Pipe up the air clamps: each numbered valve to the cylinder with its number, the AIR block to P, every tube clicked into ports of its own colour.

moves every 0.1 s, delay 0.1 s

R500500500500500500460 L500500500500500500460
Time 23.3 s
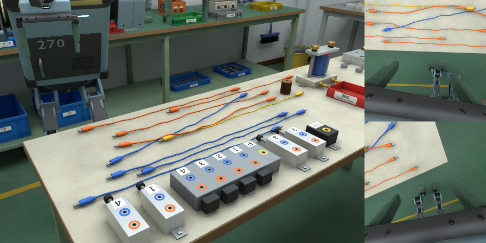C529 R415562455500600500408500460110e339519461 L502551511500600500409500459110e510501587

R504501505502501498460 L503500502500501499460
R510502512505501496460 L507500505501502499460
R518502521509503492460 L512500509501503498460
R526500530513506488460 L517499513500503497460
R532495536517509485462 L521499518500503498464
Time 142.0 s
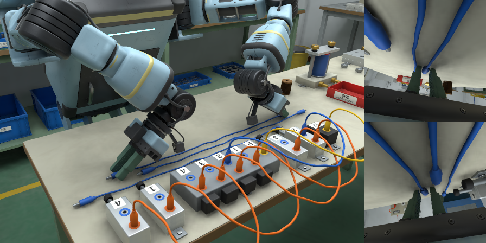C529 R460617401436564457555500417022e440533403 L580615484563564544442500582017e575536516

L502503502500500501500
hold
hold
hold
R501494500 L500495500
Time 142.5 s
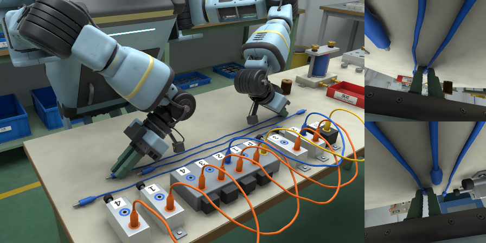C529 R460617401436564457555500417012e440533403 L581615484563564544443500582012e575536516

R502484500 L499485499
R502468501501501499500 L495468496499499501500
R501457501501502496500e483469500 L487456492496498502500
R498457498502504488500e469465496 L474457483490495505500
R494465495504506482500e453469490 L462466475484491509500
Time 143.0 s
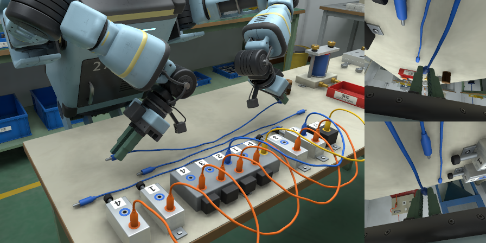C529 R461602401439568459554498416012e435524402 L577600481559569542440502580012e574530520

R491473492506508478500 L455472469481489511500
R490478491506509477500 L453477468479489512500e494487496
R490480492505509477500 L453479468478489513500
R491479492505508476500e436508489 L452479468478489513500
R492478491505508476500e436518490 L453479467479489513500
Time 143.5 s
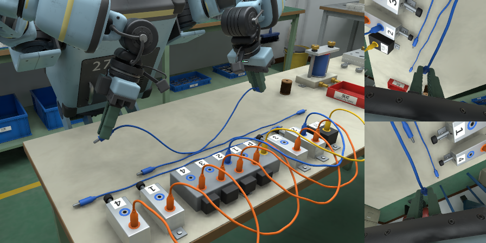C529 R456588397469592475537487408012e405514396 L552586465536591520424516563012e571522519

R491479490506509477500e439520495 L453478466479489513500
R491478490506509477500e443521500 L453477466478489513500
R492477491505508477500e446525503 L454477467478489512500
R492476490505508477500e450524507 L454476467479489512500
R492477490505509477500e453519512 L454476466479489513500
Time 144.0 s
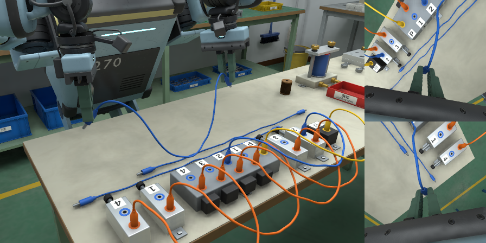C529 R452575392510599487515486402012e372525394 L527574446514598486410518539012e568517515

R493477489505509476500e457518515 L455477465478489513500
R494478488506508476500e460520516 L456479464478490513500
R498483483506508477500e467518515 L458483459478490512500
R505491478505508477500 L463491452479490512500
R515507472504507481500 L475507446483492510500
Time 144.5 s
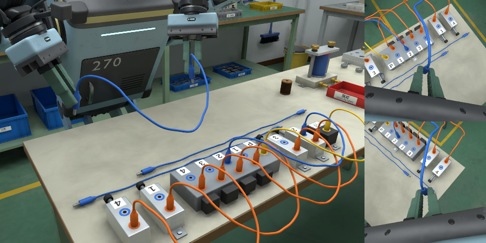C529 R449564384550586492494495400012e350535401 L503563426499586449401507514012e562513506

R524522468503505487500 L489523444488494507500e488521468
R531534467501502493500 L503536448493497504500e491526472
R534541469 L512542453e493528476
R532543473 L515544461
R526543478500500500500e528507485 L513545469
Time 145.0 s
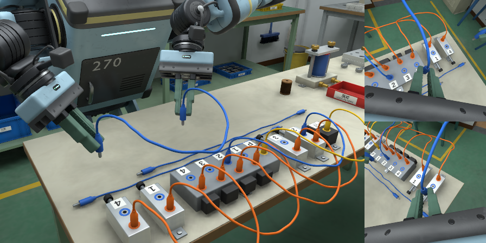C529 R464580368563577492488500401012e354541398 L501578398496577436400499506012e556524490

R516541486e519507489 L509543480499500499500
R508537494 L505539490
R503530499 L502530497
R501521500 L501521500
R500511500 L501511501
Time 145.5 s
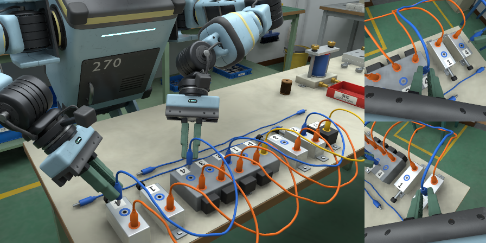C529 R470599362564577492488500401012e363546393 L504597390496576436400500506012e554538484

hold
hold
hold
R502502502 L502503500
R503505502 L503505501e501500501
R503505501 L502505500e500500500
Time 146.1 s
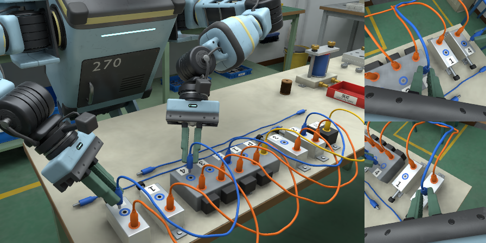C529 R470601363563577492488500401012e364547393 L504600390496576436400500506012e554540484

R502504500 L501503498e499501499
R502504500 L500503497e498501498
R504503500 L499503496
R504503500 L499503496
R503503499 L500503497
